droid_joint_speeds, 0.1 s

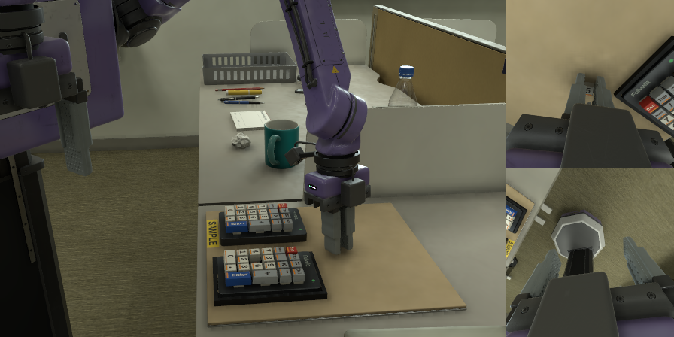R joints 151 47 47 124 -26 -92 85, 386 -174 271, 0 0 -100, 0 -100 0, 94. L joints 128 20 12 104 -37 -30 16, 510 246 28, 11 -5 -99, -39 -92 0, 16. Torso joints 690. Base. Camera 794 -404 466, -52 75 -40, 82 57 -1

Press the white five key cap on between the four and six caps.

[0.01, 0.01, 0.00, 0.01, 0.01, 0.00, 0.01, 0.00, 0.32, 0.05, 0.00, 0.16, 0.13, -0.21, 0.06, 0.87, -0.001, 0.000, 0.000, 0.00]
